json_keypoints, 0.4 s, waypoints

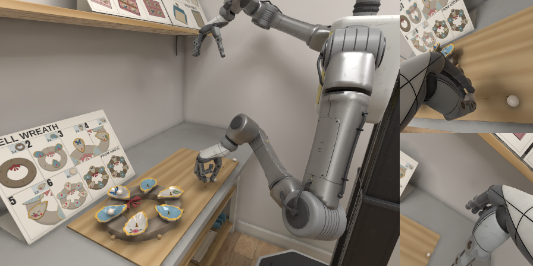R 563 15 1311, 0 0 -100, 100 0 0, 104, tips 9 -10 133, 25 112 135, 7 113 135, -11 113 131. L 428 240 885, 0 0 -100, -88 -48 0, 11, tips 16 -36 134, 25 -64 135, 7 -63 135, -11 -44 65. Base. Camera 101 905 1336, 45 -82 -35, -87 -49 3
{"right": {"points": [562.9, 15.0, 1431.2, 500.8, 14.8, 1311.3, 624.5, 14.8, 1311.0], "thumb": [8.8, -10.0, 133.1], "index": [24.9, 112.2, 134.9], "middle": [6.5, 112.7, 135.3], "ring": [-11.4, 113.1, 131.3]}, "left": {"points": [427.7, 239.2, 1005.3, 414.5, 232.3, 885.3, 441.3, 247.0, 885.4], "thumb": [16.2, -36.3, 134.0], "index": [25.4, -63.5, 135.4], "middle": [6.5, -62.5, 134.9], "ring": [-10.6, -43.5, 65.3]}, "base": [0.0, 0.0, 0.000]}

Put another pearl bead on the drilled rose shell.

{"right": {"points": [562.9, 16.0, 1431.2, 500.7, 15.7, 1311.3, 624.4, 15.7, 1311.0]}, "left": {"points": [448.2, 317.0, 1033.9, 438.0, 315.7, 914.0, 457.7, 319.5, 913.9], "thumb": [16.2, -47.9, 130.4], "index": [24.4, -57.0, 133.3], "middle": [6.6, -58.2, 133.1], "ring": [-10.6, -45.0, 61.3]}, "base": [0.2, 0.1, 0.000]}
